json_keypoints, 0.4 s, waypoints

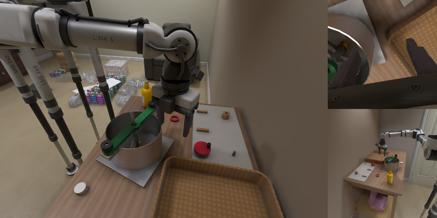R 761 -126 165, -1 0 -100, 100 -7 -1, 72. Base. Camera 901 -421 463, -40 70 -59, 87 50 0
{"arm": {"points": [762.7, -126.3, 285.2, 715.4, -122.6, 165.8, 807.4, -129.0, 164.7]}, "base": [0.0, 0.0, 0.000]}

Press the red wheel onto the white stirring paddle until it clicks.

{"arm": {"points": [812.1, -71.3, 228.6, 765.1, -68.3, 109.0, 857.0, -75.5, 108.2]}, "base": [-0.6, -0.3, 0.000]}
